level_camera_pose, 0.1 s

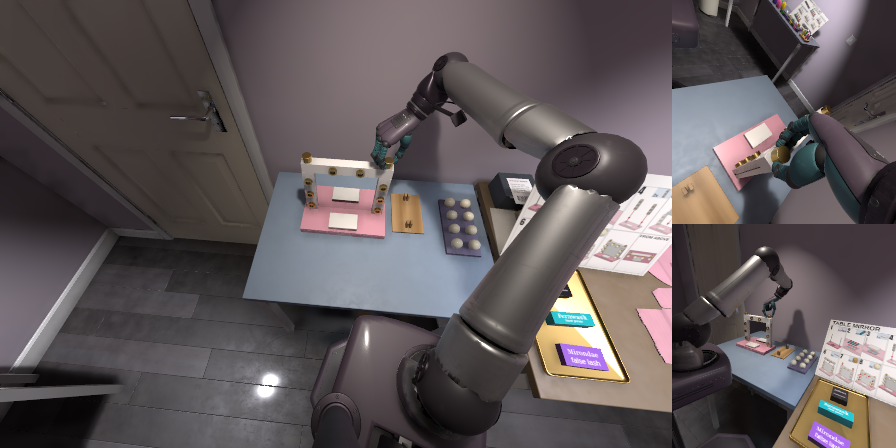R 146 484 505, 0 100 0, -94 0 -35, 21, tips 15 28 124, 24 64 125, 7 64 126, -10 40 64, -21 40 57. Base. Camera 745, 0 85 53, 100 0 0
R537621376500600500406500465021t500500500i500500500m500500500r500500500l500500500 B500500500

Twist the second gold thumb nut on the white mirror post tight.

R536621376500600500404500527005t501509498i499495499m499493498r500500498l500500499
